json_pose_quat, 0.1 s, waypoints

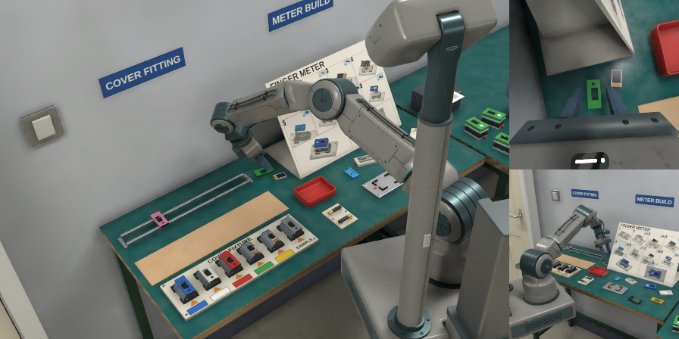R 620 313 42, 12 -44 -89, -97 -25 0, 42. Base. Camera -796 545 1174, 77 -11 -63, -21 -98 -8
{"arm": {"position": [0.620, 0.313, 0.042], "rotation": [0.144, 0.769, -0.595, 0.186], "gripper": 0.042}, "base": [0.000, 0.000, 0.000]}

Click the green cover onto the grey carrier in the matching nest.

{"arm": {"position": [0.620, 0.314, 0.043], "rotation": [0.144, 0.769, -0.594, 0.187]}}
